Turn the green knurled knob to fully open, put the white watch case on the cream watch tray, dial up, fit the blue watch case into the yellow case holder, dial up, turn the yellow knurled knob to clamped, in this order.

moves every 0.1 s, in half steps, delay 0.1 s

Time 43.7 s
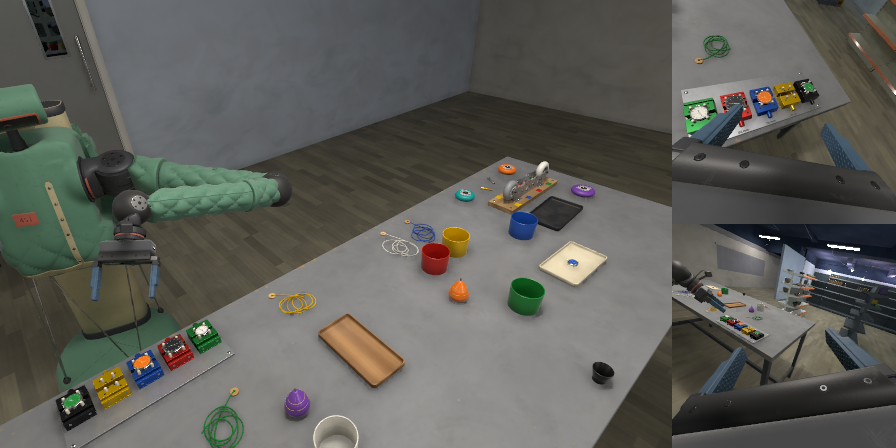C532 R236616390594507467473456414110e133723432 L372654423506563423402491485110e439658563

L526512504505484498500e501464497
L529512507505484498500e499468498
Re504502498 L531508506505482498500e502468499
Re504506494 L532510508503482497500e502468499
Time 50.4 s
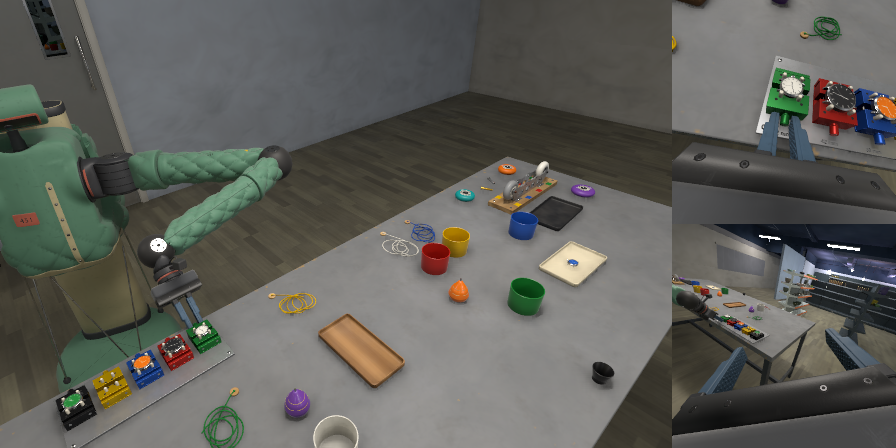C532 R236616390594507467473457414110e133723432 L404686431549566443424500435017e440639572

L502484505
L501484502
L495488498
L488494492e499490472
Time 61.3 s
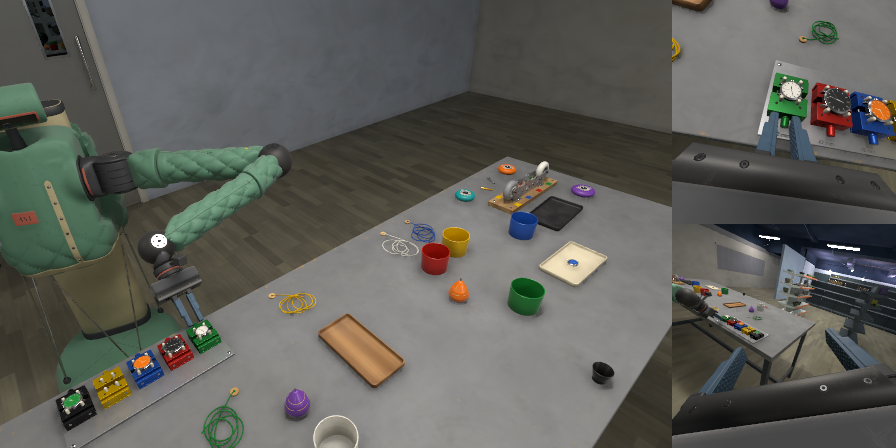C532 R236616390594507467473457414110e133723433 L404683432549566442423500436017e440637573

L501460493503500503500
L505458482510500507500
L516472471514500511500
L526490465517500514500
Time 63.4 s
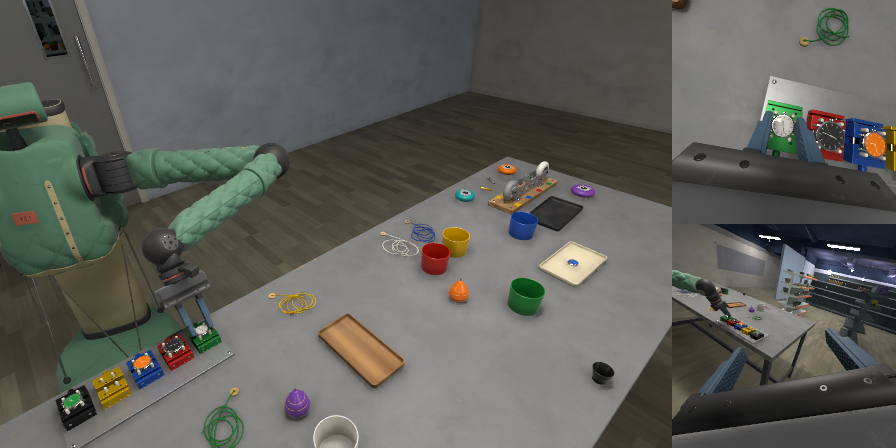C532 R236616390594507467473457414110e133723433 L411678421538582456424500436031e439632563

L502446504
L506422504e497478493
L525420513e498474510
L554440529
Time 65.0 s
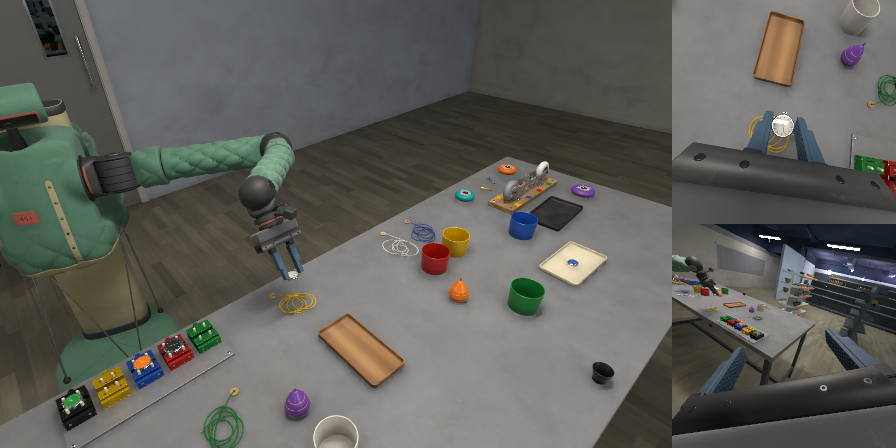C532 R236616390594507467473456414110e133723433 L468659447537582456423500436031e438636596

L570494535
L549496527
L526494515
hold
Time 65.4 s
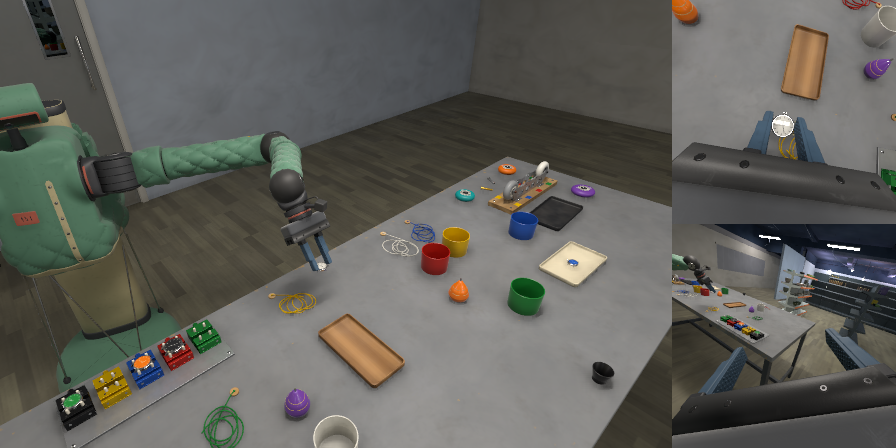C532 R236616390594507467473456414110e133723433 L484659455537582456423500436031e437636601

hold
hold
hold
L498496501 B501502500
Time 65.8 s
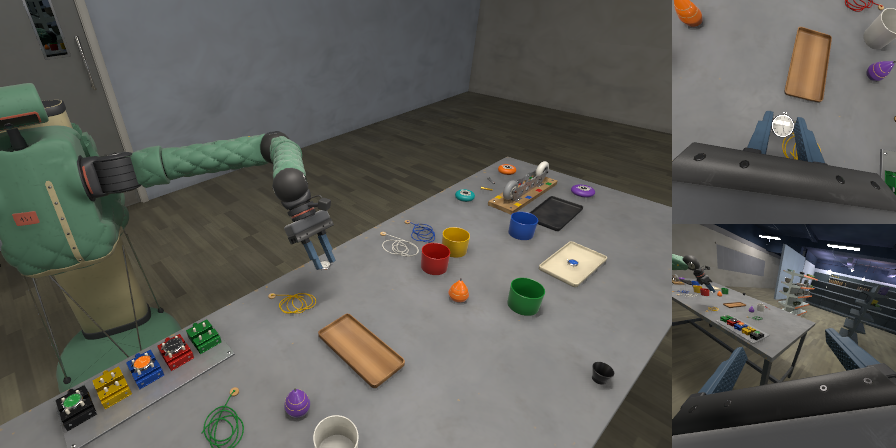C532 R236616390594507467473456414110e133723433 L485659455538582456424501436031e437636601

B505508500
B511516500
B516524500
B521532500
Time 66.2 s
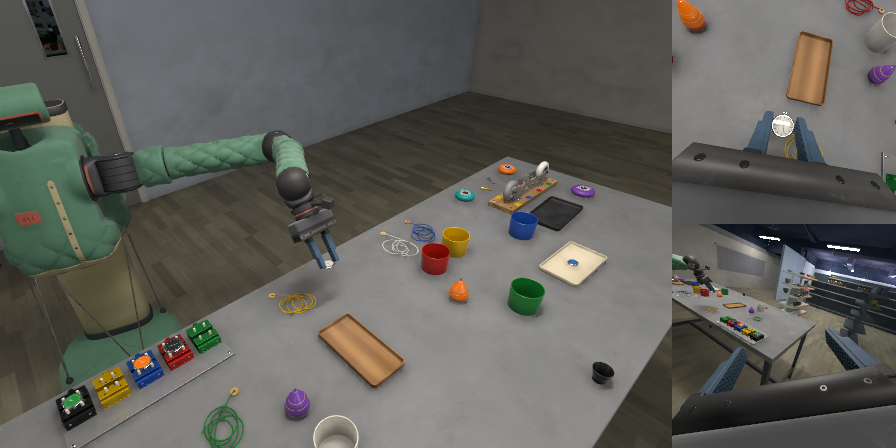C532 R239616389594507467473456414110e138723432 L489658455538581456424501435031e441636600

B526539500
B529545500
B532549500
B535553501
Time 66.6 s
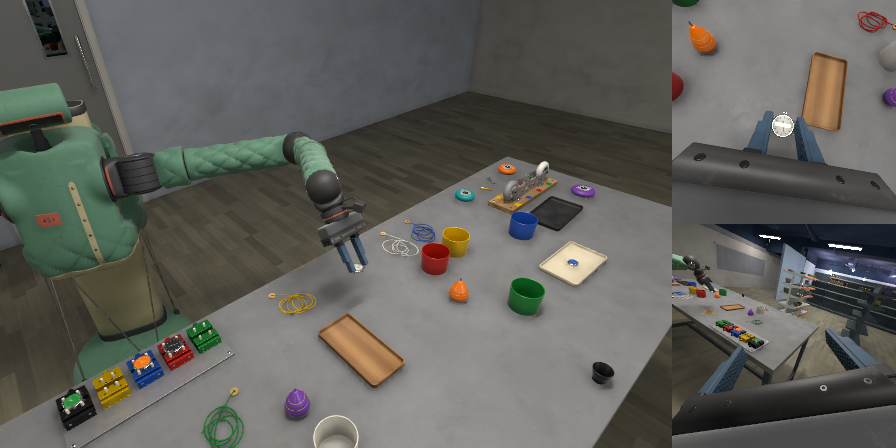C532 R260616386594507467473457414110e157723429 L509659451538582456424501436031e460636597

B536555501
B537557500
B537557500
B536554501
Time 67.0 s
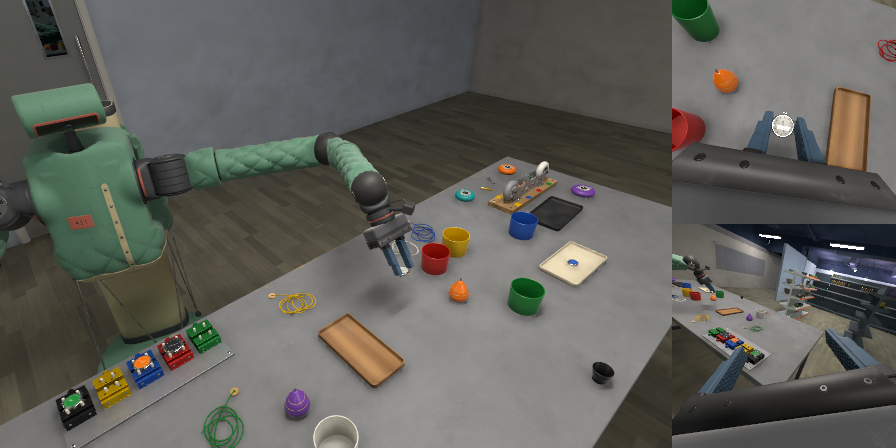C532 R284616382594507467473456414110e185723424 L533659447538582456424500435031e489636592

B534552501
B531547501
B527541500
B523534500
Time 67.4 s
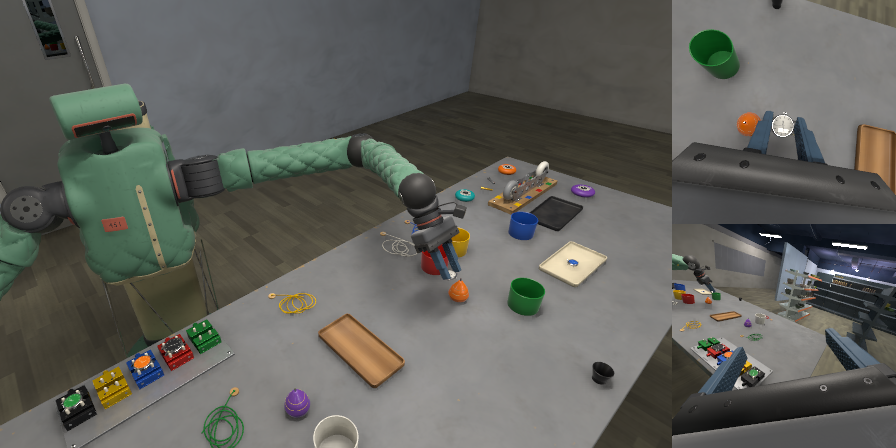C532 R316616377594507467473456414110e212724420 L564660443537582456424500435031e515636588

B518527500
B513520501
B507511500
hold
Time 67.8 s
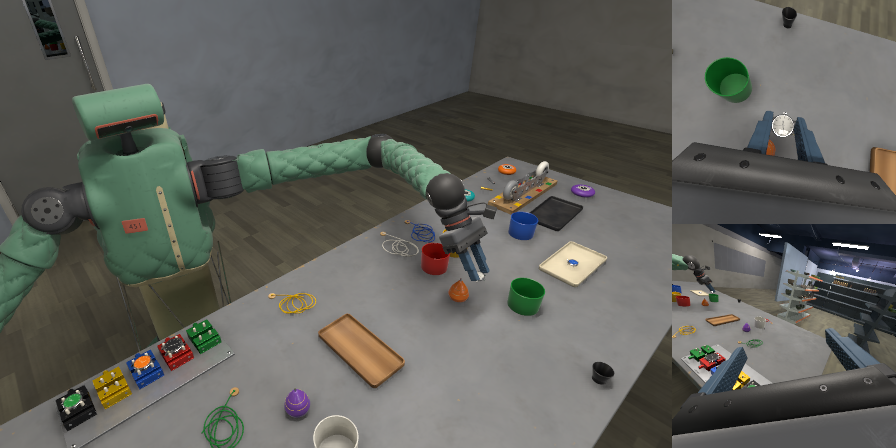C532 R330616374594507467473456414110e226724417 L578659440538582456424500435031e530636586

hold
hold
hold
hold
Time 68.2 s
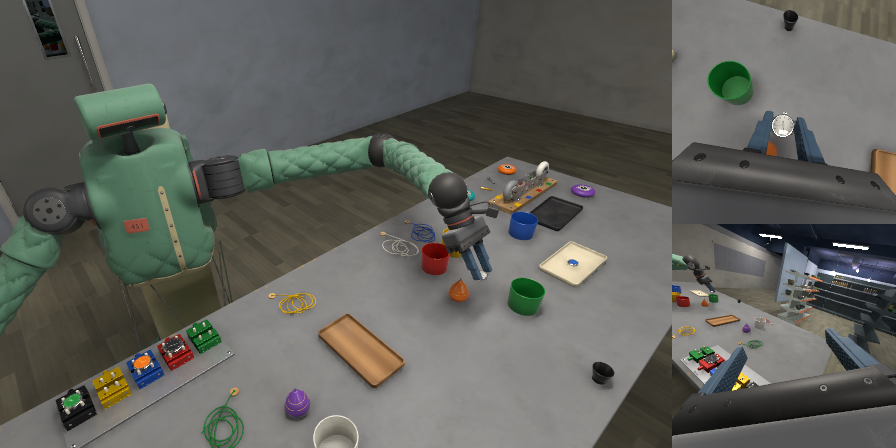C532 R330616374594507467473456414110e228724417 L579658440538582456424501435031e531636586

hold
hold
hold
hold
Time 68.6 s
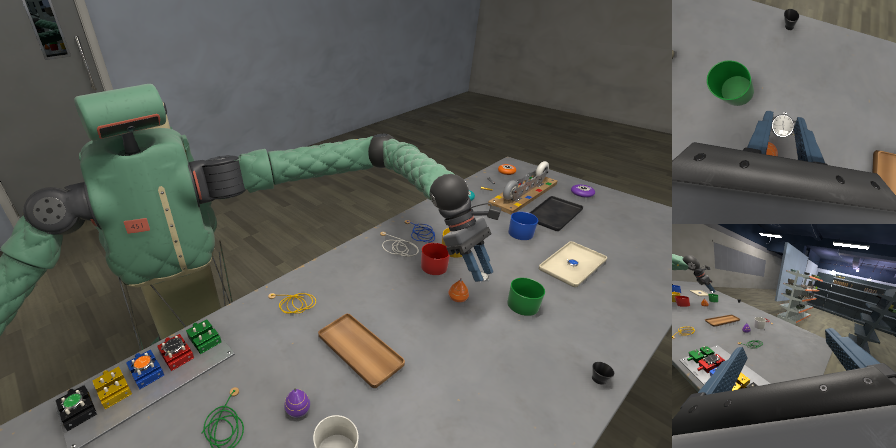C532 R331616374594507467473456414110e228723417 L580659440538582456424500435031e531636586

hold
L514496507
L533496516
L559496529
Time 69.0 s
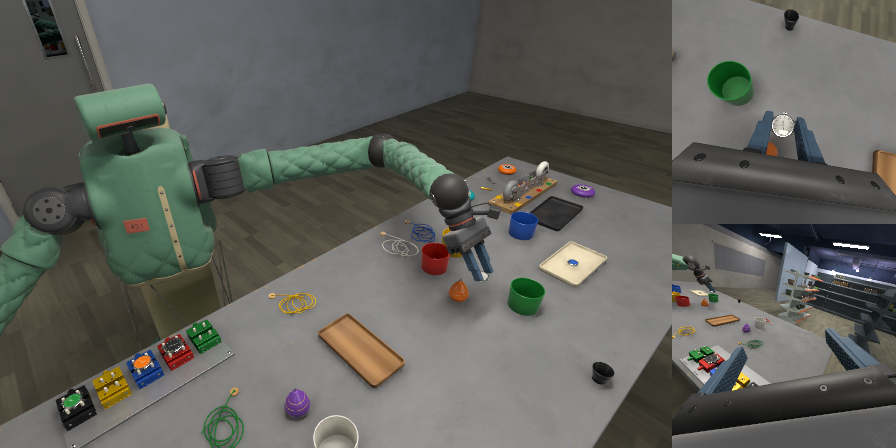C532 R331616374594507467473456414110e228723417 L581659441538582456424501435031e531637586

L580496539
L592496545
L594496544
L594494544
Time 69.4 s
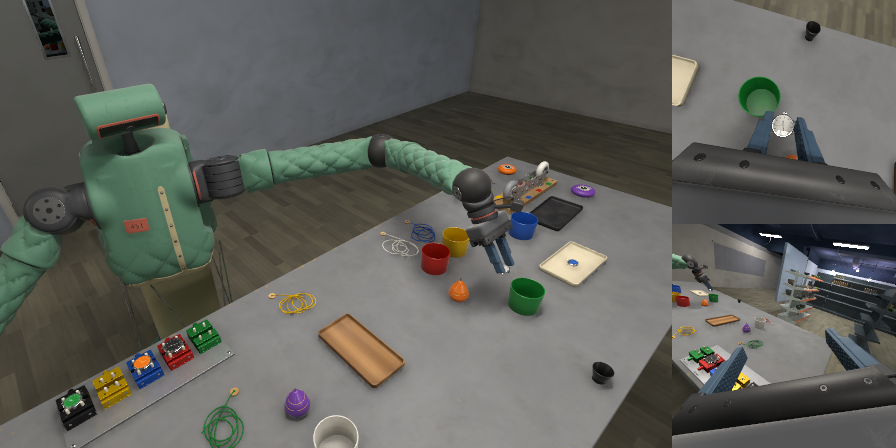C532 R331616374594507467473456414110e228723417 L597659448537582456424500435031e530638588

L594494544
L594494544e505490476
L594494544
L596494545499500498500
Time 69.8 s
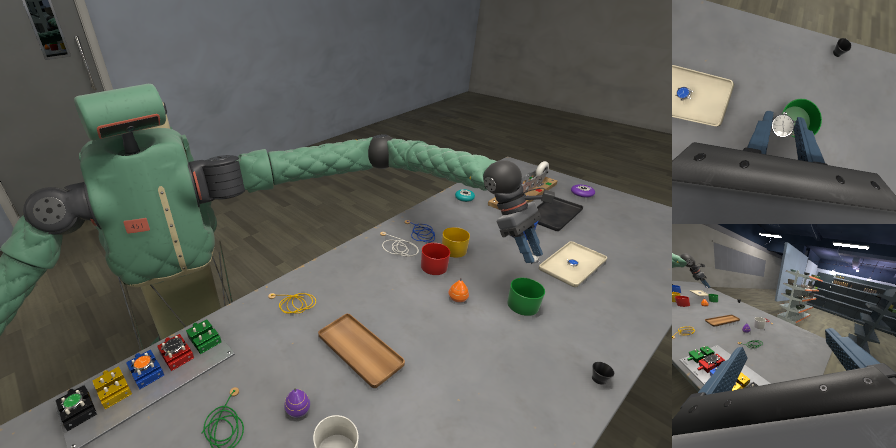C532 R331616374594507467473456414110e228723417 L619659457537582456424500436031e531637586

L596498545
L595498543
L590502541
L568526531
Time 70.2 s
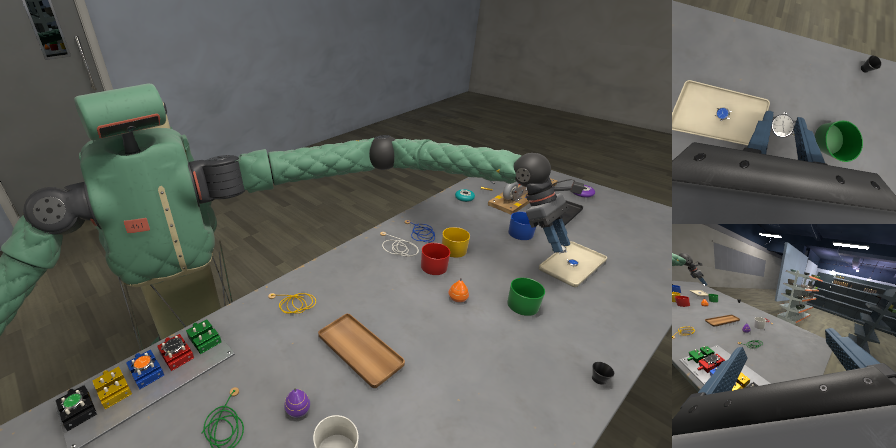C532 R331616374594507467473456414110e228723417 L641660467537582456423500436031e532636580

L545548524
L520558511500500500500
L504560505e501508487
L498554501
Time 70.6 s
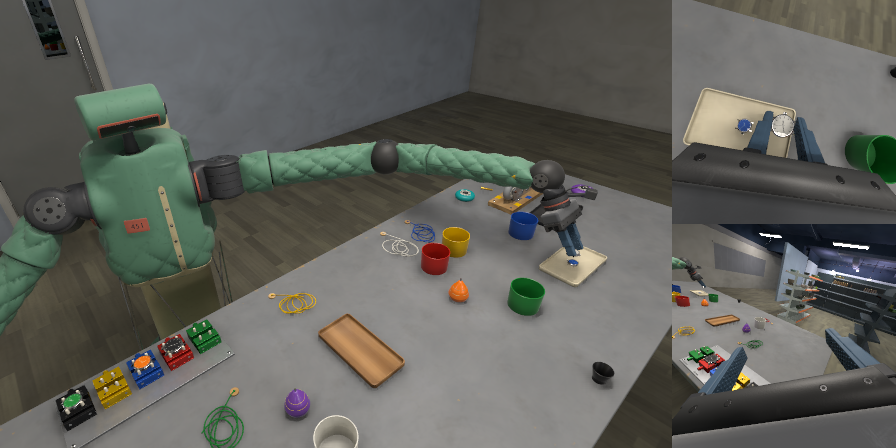C532 R331616374594507467473456414110e228724417 L652669472537582456423500436031e533638575

L497542503
L496526502
L496512502
L496500500
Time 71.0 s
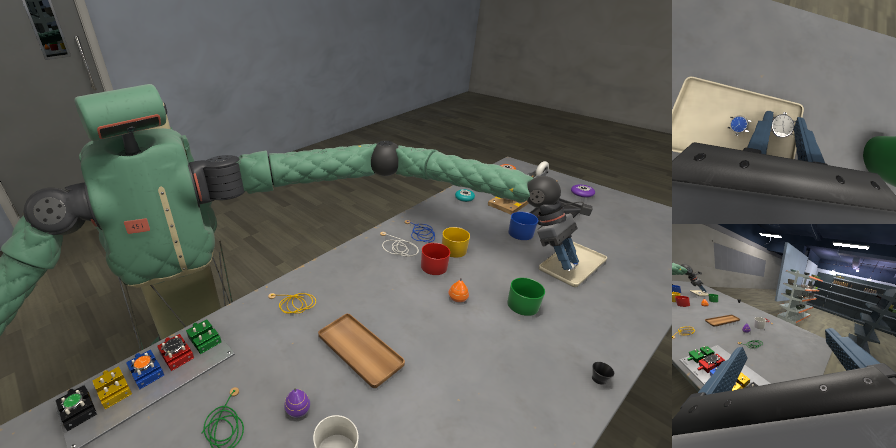C532 R331616374594507467473456414110e228724417 L652680472537582456423500436031e532639576

hold
hold
hold
L498504501
L499514503
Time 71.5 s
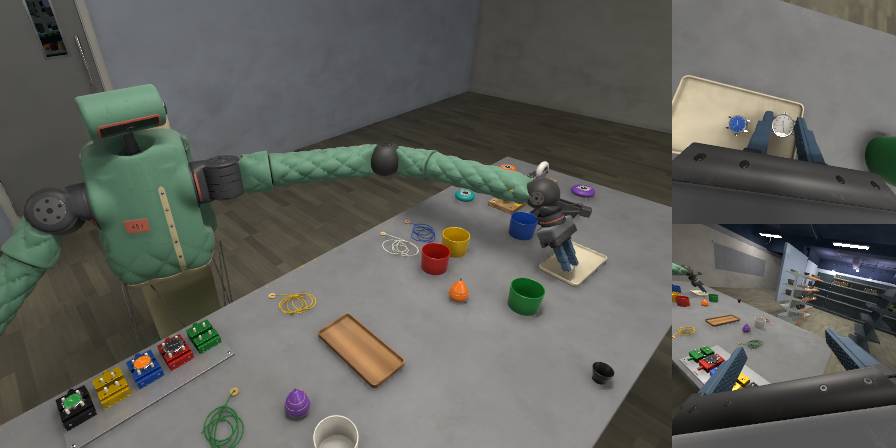C532 R331616374594507467473456414110e228724417 L652681472537582456423500436031e532640576

L500520504
L500520504
L499512503
L496504502
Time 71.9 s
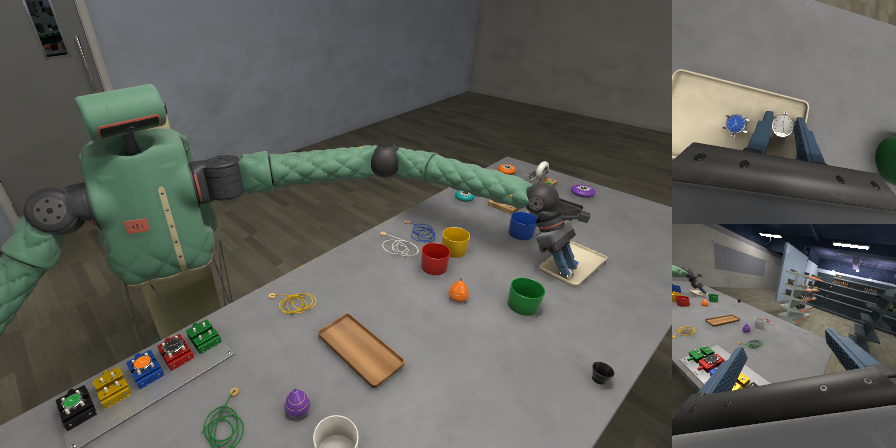C532 R331616374594507467473456414110e228724417 L653685473537582456423500436031e532641576

L496498502
hold
hold
L498496501500500500513
hold
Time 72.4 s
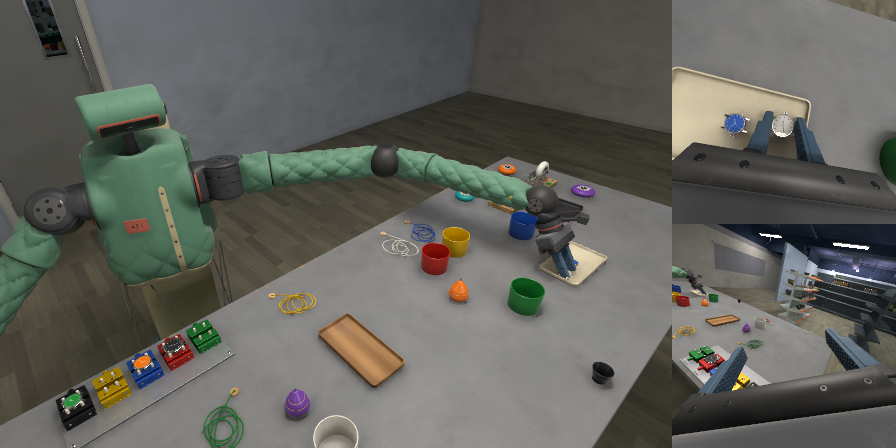C532 R331616374594507467473456414110e228724417 L653686473537582456423500436031e532641576

hold
hold
L496492502
L496478502
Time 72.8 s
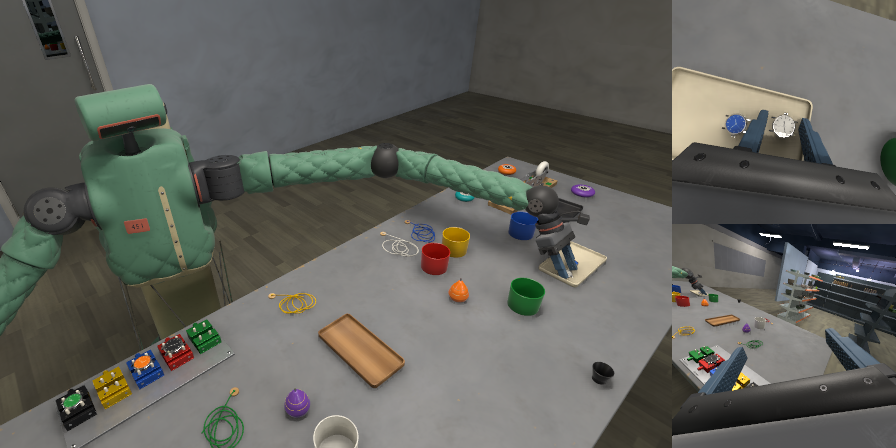C532 R331616374594507467473456414110e228724417 L653687473537582456423500436044e533641576

L500466504
L518466525503500501500
L539472548506500504500
L545488552506498504500
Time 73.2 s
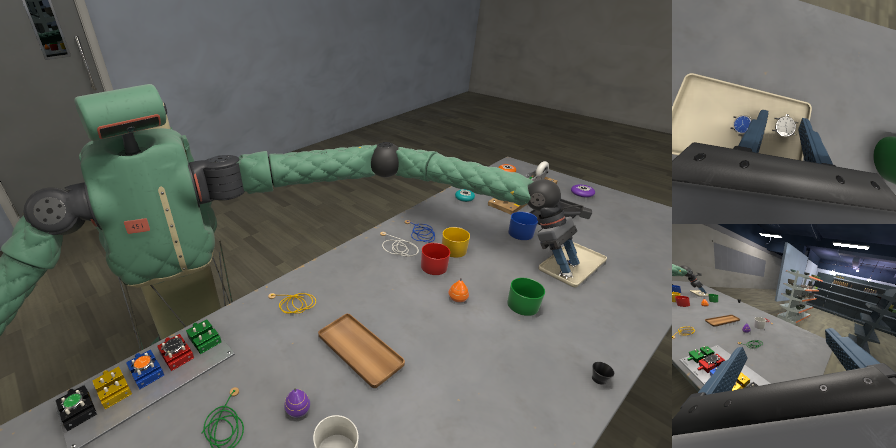C532 R331616374594507467473456414110e228724417 L655682475537582456423500436044e533640575

L540502546504498505500
L521508528
L506508513
hold
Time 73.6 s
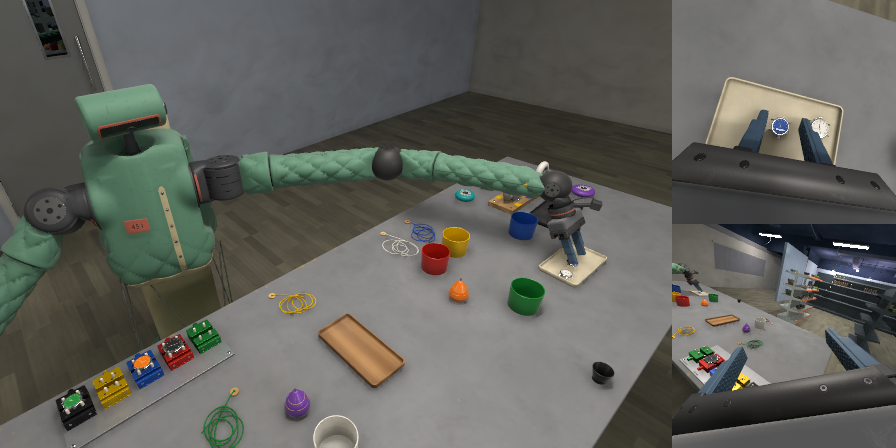C532 R331616374594507467473456414110e228724417 L663682484534585459424499435044e533640568

hold
hold
hold
hold
L496506500502498499500
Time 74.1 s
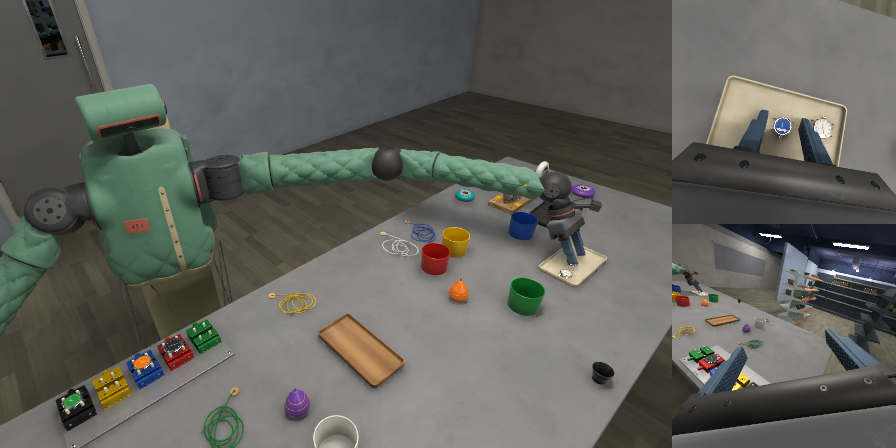C532 R331616374594507467473456414110e228724417 L663683484534585459424500435044e533640568

L495514498502496499500
L496512500
L496506502
L496500502
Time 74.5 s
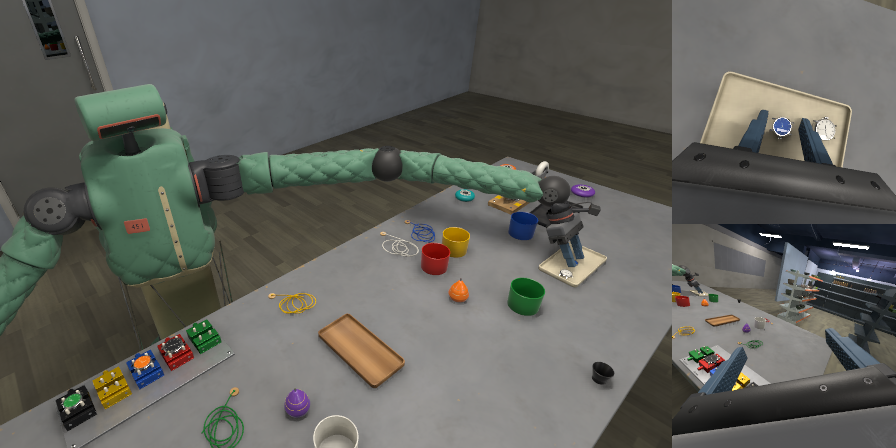C532 R331616374594507467473456414110e228724417 L663686484535585461425500434044e533641568

hold
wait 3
L496494500
hold
hold
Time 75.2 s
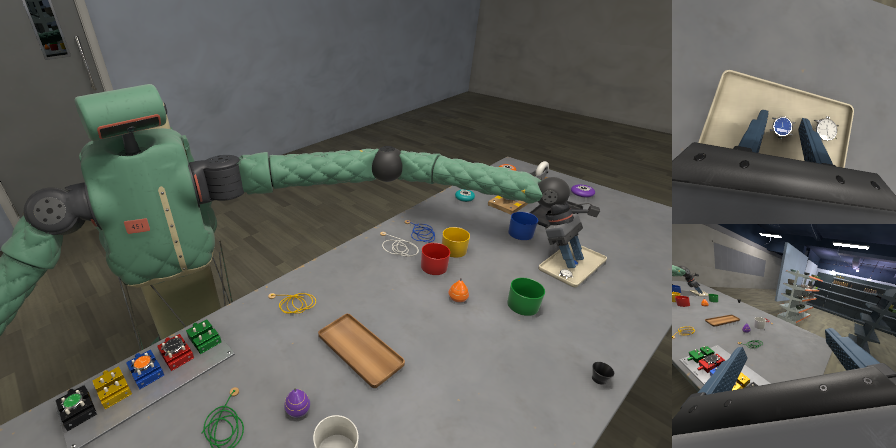C532 R331616374594507467473456414110e228724417 L663687484535585461425500434044e533641569

hold
L496496502500500500476
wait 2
L496494502
hold
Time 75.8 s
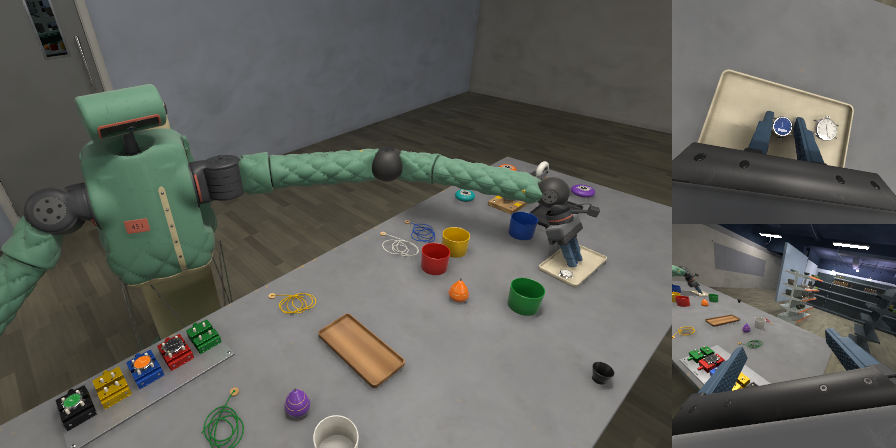C532 R331616374594507467473456414110e228724417 L663687484535585461425500434027e533641569

hold
L496490502
L496482502499500498490
L496468502
L496454502
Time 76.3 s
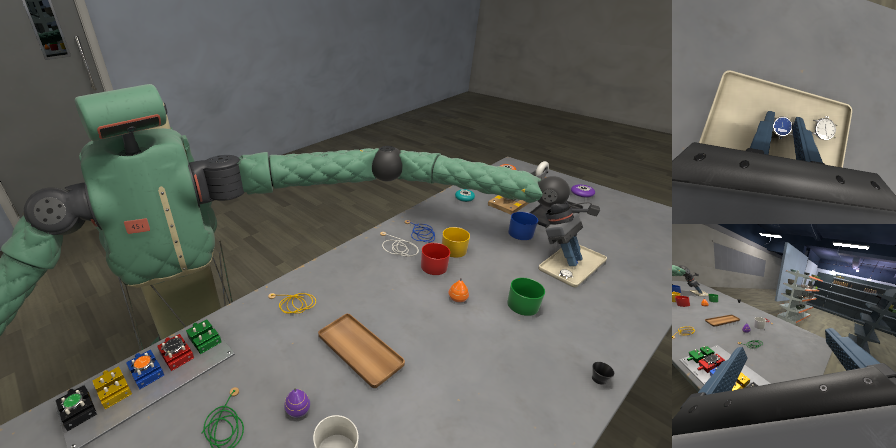C532 R331616374594507467473456414110e228724417 L663686484535585461425500434027e533641569

L496430500
L494400501
L470394491500508500500
L429414477500520500500e497480528
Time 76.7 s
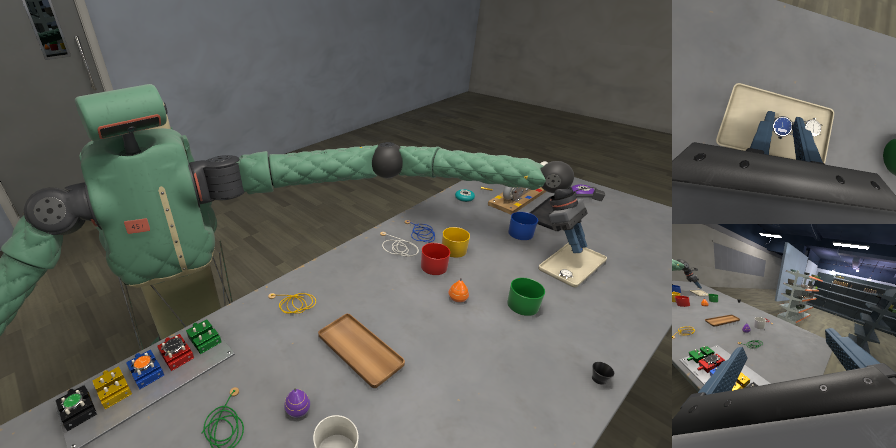C532 R331616374594507467473456414110e228724417 L663675484535585460425500434027e533637569

L398446466500530500500e493494553
L377474460499538503500e492508556
L366494454499542503500e492512552
L364498455501542502500
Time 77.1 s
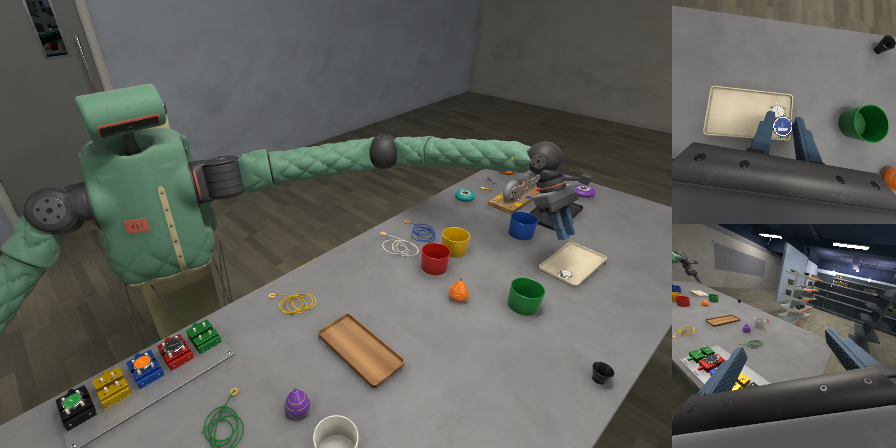C532 R331616375594507467473456414110e228724417 L643659477527585454413501451027e531635581

L364498455501542502500
L362498456499542503500
L364498455499542503500
L362498456499542503500
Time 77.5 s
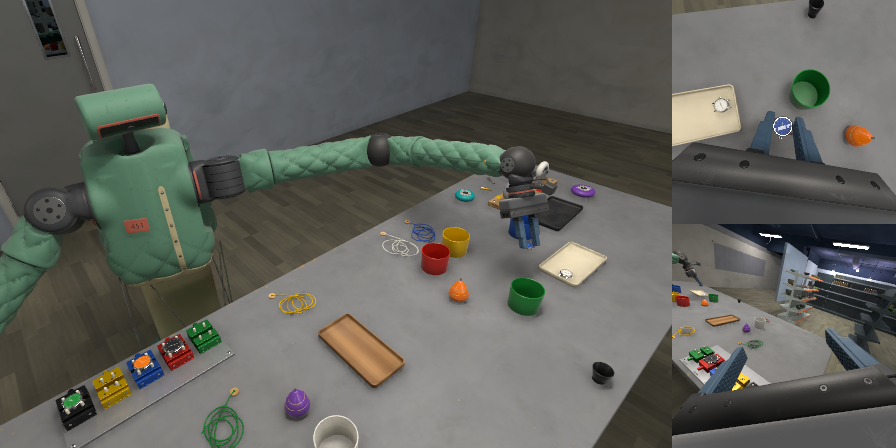C532 R331616374594507467473456414110e228724417 L614659467512585449402501479027e529638592

L360498455499542503500
L363498457501542502500
L361500458501542502500
L366498458499542503500
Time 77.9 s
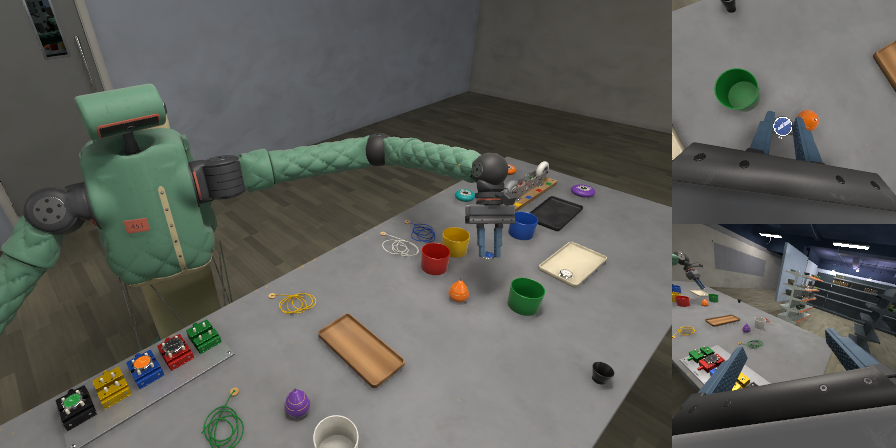C532 R331616374594507467473456414110e228724417 L585659458496585448400501510027e528640595

L363498457499542503500e505494476
L367498460500540500500e507490471
L367496460500542500500e509490466
L364498459501542502500e509488457
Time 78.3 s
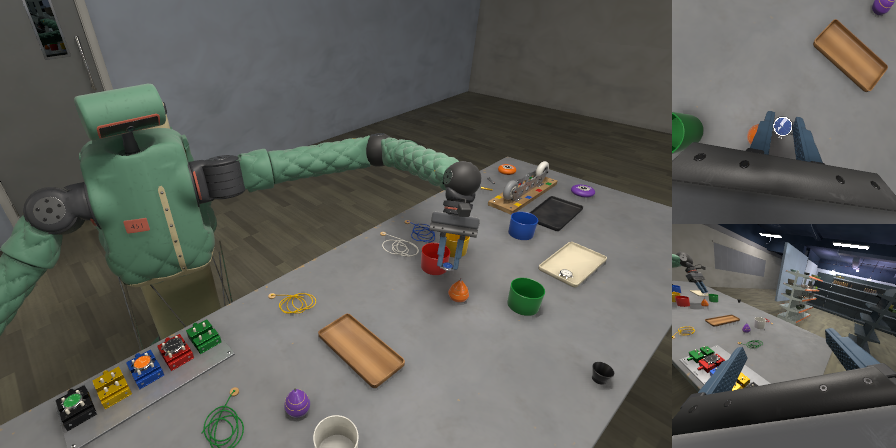C532 R331616374594507467473456414110e228723417 L556659449480585451408501539027e529639593

L364498459501542502500
L364498459499542503500
L364496459499540503500
L362498460500540500500
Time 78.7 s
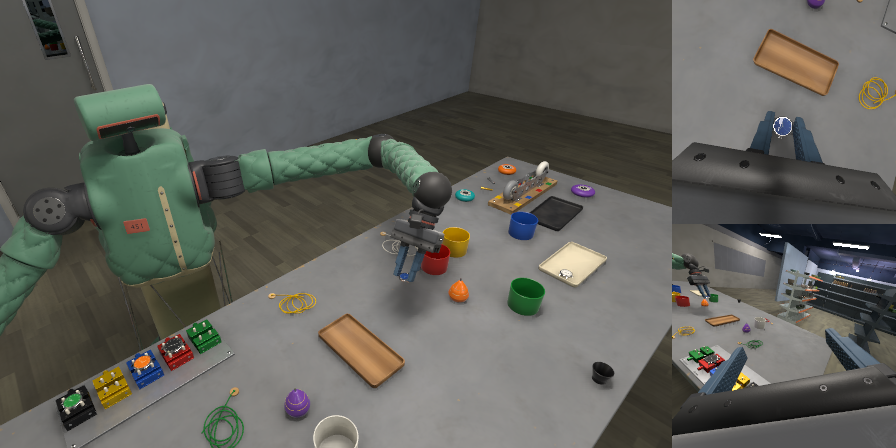C532 R331616374594507467473456414110e228723417 L528659440466585460424501565027e531637585

L369498461500540500500
L367498460501542502500e509484411
L367498460501540502500e506480410
L369496461500538500500e503484403
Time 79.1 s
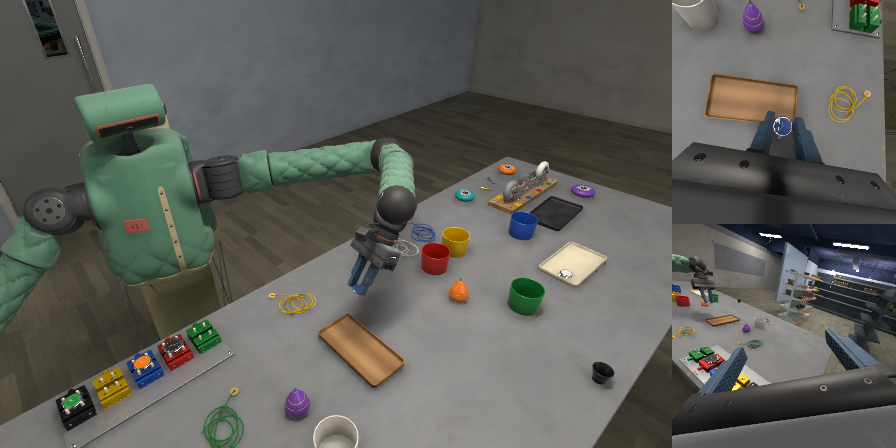C532 R331616374594507467473456414110e228723417 L499659431455585472448500585027e533634570

L370496463500540500500e500488395
L372496462499540503500e495486389
L372496462499538503500e489486387
L370496463500540500500e484486380
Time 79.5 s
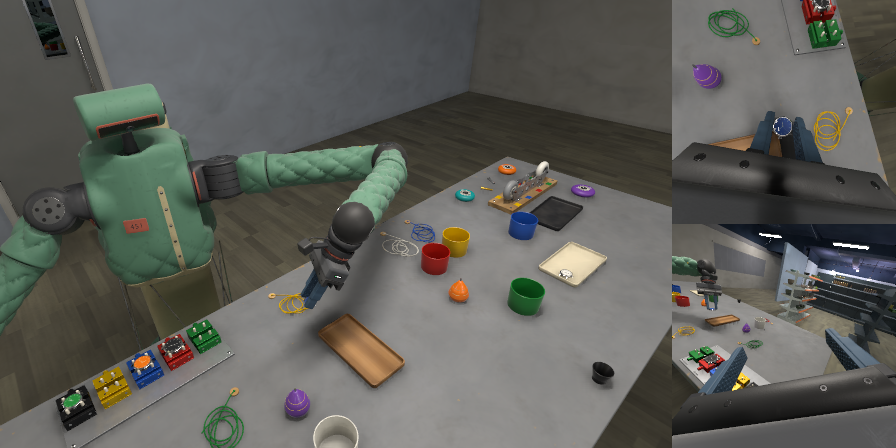C532 R331616374594507467473456414110e228723417 L471659422449585487475500597027e533630550

L370496463500540500500e479492372
L372496462500538500500e471492371
L375498463500538500500e461490366
L375498463500538500500e455496367
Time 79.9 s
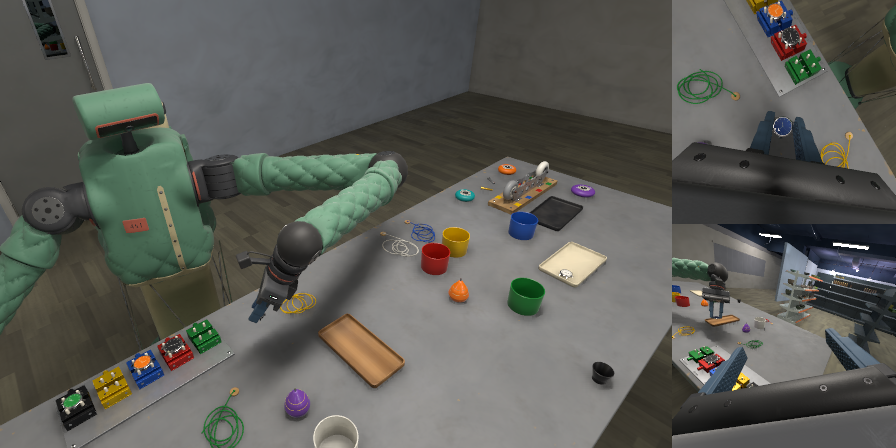C532 R330616374594507467473456414110e228723417 L442659413448585503505500600027e528627524

L372496462498540501500e444494363
L375496463498540501500e436496364
L380496465500538500500e429500369
L376498463501538502500e417498366
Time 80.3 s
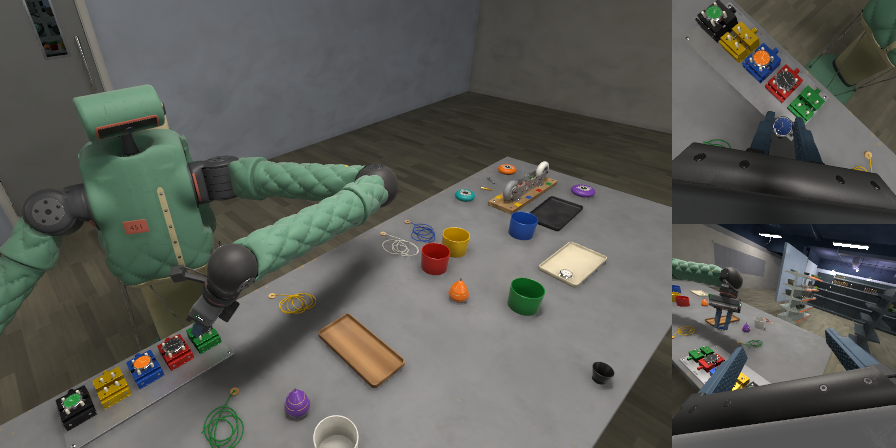C532 R330616374594507467473457414110e228723416 L415659405451585518534500594027e517625496

L379500464500538500500
L380498465498538501500
L407496473498530501500
L458496488e459500457
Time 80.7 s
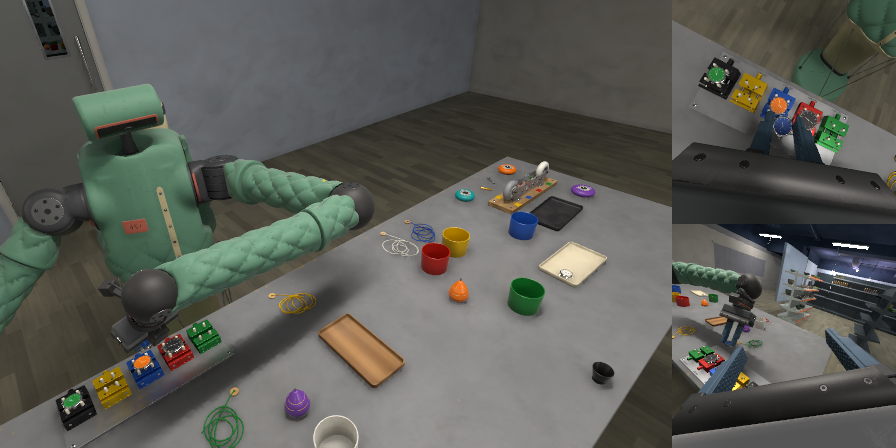C532 R330616374594507467473457414110e228723417 L388659396458585532561499580027e498624469

Le488500488
L505496507
hold
hold
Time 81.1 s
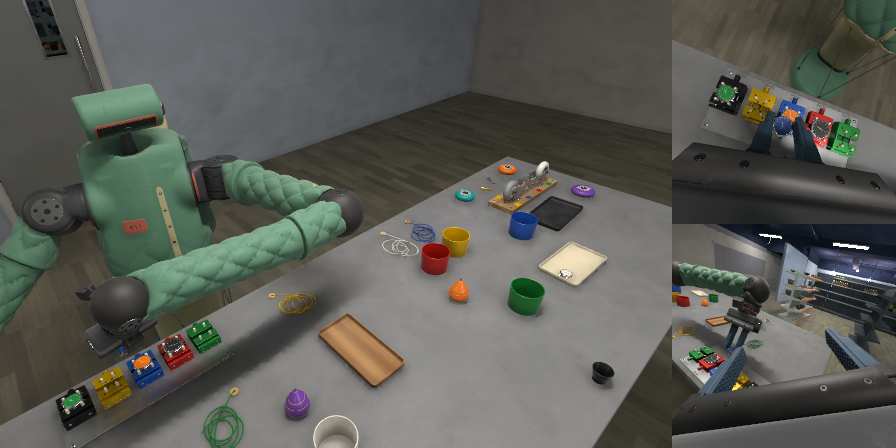C532 R330616374594507467473456414110e228723416 L383659395460585534565500576027e494624464

hold
L503498501
hold
L503498503
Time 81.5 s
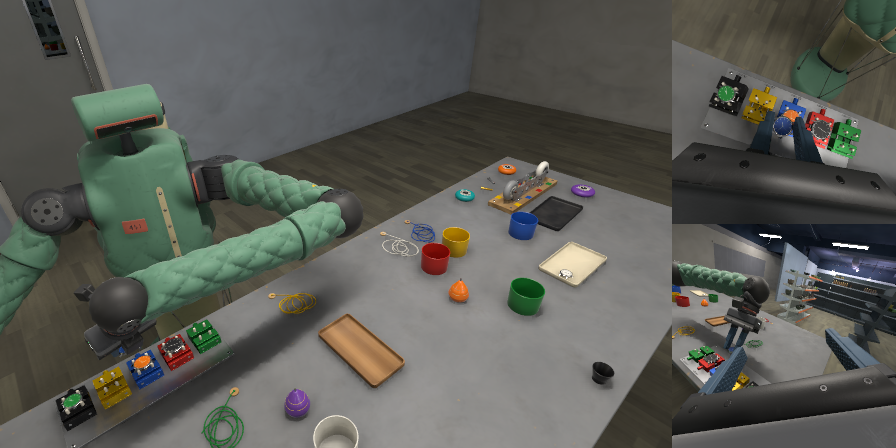C532 R330616374594507467473457414110e228723417 L382660394460585534565500576027e494624464

hold
hold
L455506487500516500500
L414518474500528500500
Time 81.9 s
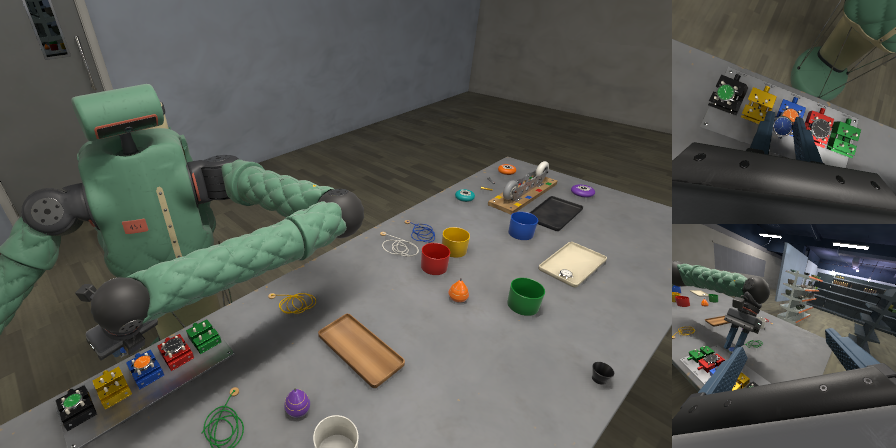C532 R330616374594507467473457414110e228723417 L383660394460585534565500576027e494624464

L425542478500524500500e426526432
L465558489500512500500e467530469
L496556500
L502544505
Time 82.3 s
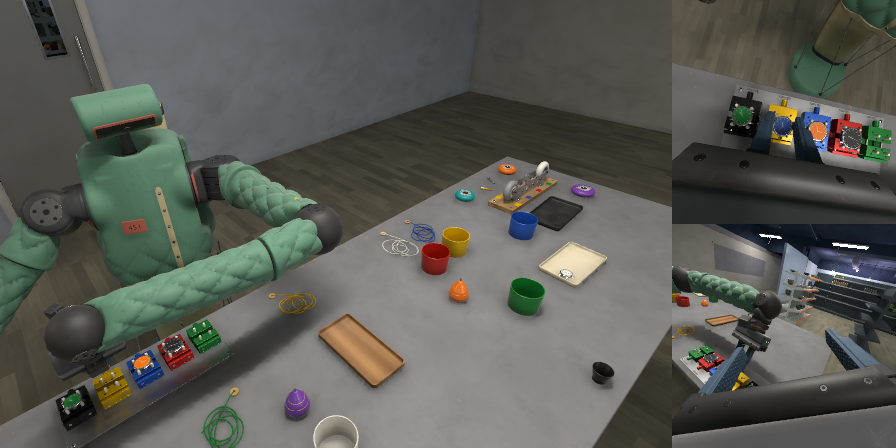C532 R330616374594507467473457414110e228723416 L369669389466585541576499565027e482628452

L500530504
L499516503
L498506501
L501504502
